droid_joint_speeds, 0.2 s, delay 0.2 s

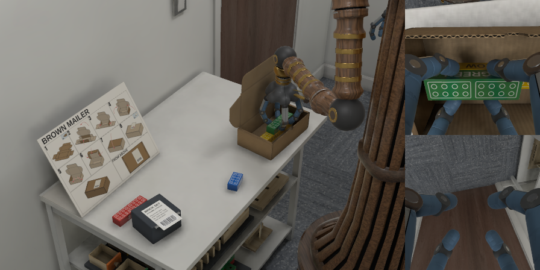R joints 2 7 8 103 17 -100 -84, 632 -249 164, 21 27 -94, 18 93 31, 66, tips 0 -43 179, 43 0 179, 0 43 179, -42 0 179. L joints -6 -30 15 122 7 -92 -15, 308 324 52, 0 0 -100, -99 14 0, 61, tips 0 41 178, 39 1 178, -1 -39 178, -39 0 178. Torso joints 548. Base. Camera -1512 1039 1445, 78 -17 -60, -22 -97 -1

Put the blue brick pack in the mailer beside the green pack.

[0.00, 0.00, 0.00, 0.00, 0.00, 0.00, 0.00, 0.66, 0.000, 0.000, 0.000, 0.000, 0.000, 0.000, 0.000, 0.000, 0.000, 0.000, 0.000, 0.000, 0.00, 0.00, 0.00, 0.00, 0.00, 0.00, 0.00, 0.67, 0.000, 0.006, 0.005, 0.006, -0.006, 0.000, 0.003, -0.005, 0.000, -0.005, 0.000, 0.000, 0.000, 0.000, 0.000, 0.00]
